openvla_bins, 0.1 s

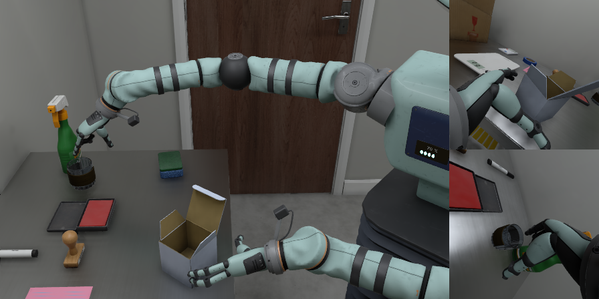R -356 -3 1136, -13 70 70, -88 24 -40, 57, tips 13 -8 104, 13 86 105, 5 37 63. L -22 216 858, -68 0 73, 68 -39 63, 81, tips 12 31 89, 18 -110 90, 3 -110 91. Camera 687, -1 -86 -52

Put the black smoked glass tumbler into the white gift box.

123 131 126 138 121 130 182 128 128 128 128 128 128 128 128 128 125 128 131 128 128 128 255 128 128 128 128 128 128 128 128 128
